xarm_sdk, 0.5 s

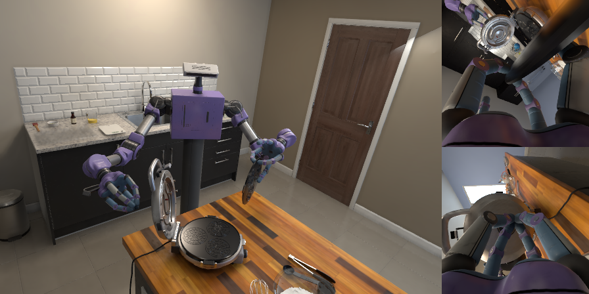R 899 -355 208, 74 62 -26, -59 43 -68, 5, tips 0 -14 178, 11 -2 178, -1 11 179, -11 -2 179. L 713 221 290, 59 -76 -26, -13 22 -97, 195, tips 0 109 179, 27 0 174, 0 -118 175, 5 0 166. Camera 1818 -273 873, -89 23 -40, 21 97 10
right.set_servo_cartesian([899.3, -355.0, 207.7, -110.6, 43.2, -64.5])
right.set_gripper_position(22)
right.move_thumb(0.0, -13.8, 178.2)
right.move_index(11.1, -1.6, 178.5)
right.move_middle(-0.8, 10.7, 178.6)
right.move_ring(-11.4, -1.9, 178.9)
left.set_servo_cartesian([712.7, 220.8, 289.9, -104.9, 1.7, -142.5])
left.set_gripper_position(850)
left.move_thumb(0.0, 109.1, 179.3)
left.move_index(27.1, -0.2, 174.4)
left.move_middle(0.1, -118.0, 175.4)
left.move_ring(5.1, 0.3, 166.4)

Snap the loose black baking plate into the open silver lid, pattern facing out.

right.set_servo_cartesian([897.1, -351.0, 208.7, -110.5, 43.2, -64.4])
right.set_gripper_position(0)
right.move_thumb(0.0, -11.2, 176.7)
right.move_index(7.6, -1.7, 176.9)
right.move_middle(-1.6, 6.9, 176.6)
right.move_ring(-6.9, -2.6, 176.5)
left.set_servo_cartesian([789.5, 141.1, 345.1, -101.8, -3.8, -137.6])
left.move_thumb(0.0, 109.8, 178.8)
left.move_index(18.1, -0.1, 169.8)
left.move_middle(0.1, -117.5, 175.7)
left.move_ring(9.0, 0.5, 162.0)
